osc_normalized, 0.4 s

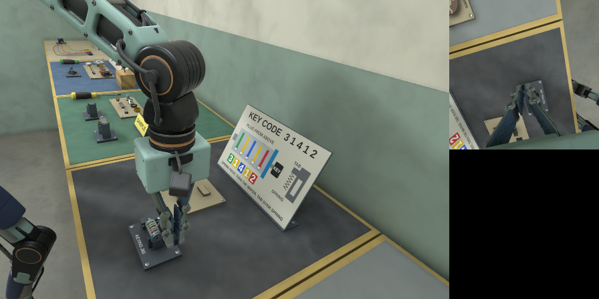R 651 -201 75, 1 0 -100, -87 -49 -1, 6. Camera 698 -536 437, 7 87 -49, 100 -3 9

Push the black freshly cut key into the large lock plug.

[-0.009, -0.181, -0.069, -0.002, 0.007, 0.001, 1.00]
